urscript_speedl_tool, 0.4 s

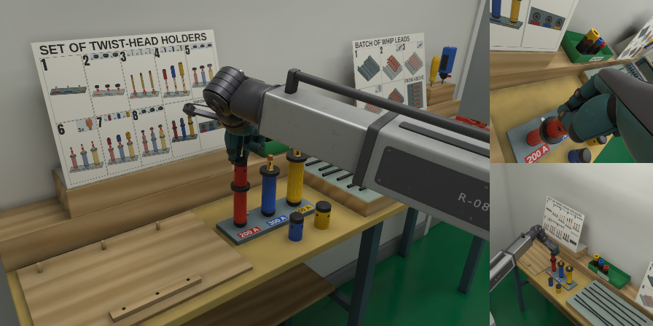R -7 393 833, 0 100 2, 35 -1 94, 0, tips 29 49 114, 25 55 121, 9 60 123, -8 29 64, -17 31 57. Base. Camera 572, 1 43 90, 100 -1 0

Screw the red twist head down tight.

speedl(in_tool([0.001, 0.000, -0.002, 0.00, 0.00, 0.00]), a=5)
rq_move(143)
set_thumb([-0.012, -0.115, 0.038])
set_index([0.011, 0.090, 0.021])
set_middle([0.006, 0.092, 0.023])
set_ring([-0.002, 0.002, 0.028])
set_little([-0.001, 0.000, 0.023])
set_base([0.000, 0.000, 0.000])
